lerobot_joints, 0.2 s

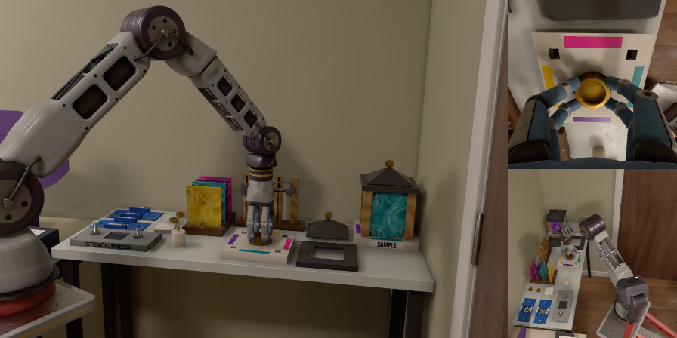R joints 18 41 95 0 44 137, 851 -183 46, 0 0 -100, -91 -42 0, 34, tips 19 -25 146, 18 26 146, -18 26 146, -18 -26 146. Torso joints 415. Base. Camera -138 -849 470, 80 56 -20, 57 -82 1
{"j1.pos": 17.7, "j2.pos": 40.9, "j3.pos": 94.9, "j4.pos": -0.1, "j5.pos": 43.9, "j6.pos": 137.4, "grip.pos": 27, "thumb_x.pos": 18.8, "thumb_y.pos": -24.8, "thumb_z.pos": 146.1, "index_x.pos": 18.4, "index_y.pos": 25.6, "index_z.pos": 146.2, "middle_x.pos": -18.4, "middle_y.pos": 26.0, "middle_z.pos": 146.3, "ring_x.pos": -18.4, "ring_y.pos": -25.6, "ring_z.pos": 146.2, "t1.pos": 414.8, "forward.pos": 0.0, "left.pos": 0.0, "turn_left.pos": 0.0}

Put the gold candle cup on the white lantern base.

{"j1.pos": 17.7, "j2.pos": 41.1, "j3.pos": 95.0, "j4.pos": -0.1, "j5.pos": 43.5, "j6.pos": 137.4, "grip.pos": 16, "thumb_x.pos": 18.6, "thumb_y.pos": -8.0, "thumb_z.pos": 139.8, "index_x.pos": 18.4, "index_y.pos": 0.7, "index_z.pos": 136.8, "middle_x.pos": -18.4, "middle_y.pos": 1.2, "middle_z.pos": 136.9, "ring_x.pos": -18.4, "ring_y.pos": -0.9, "ring_z.pos": 136.8, "t1.pos": 414.8, "forward.pos": 0.0, "left.pos": 0.0, "turn_left.pos": 0.0}
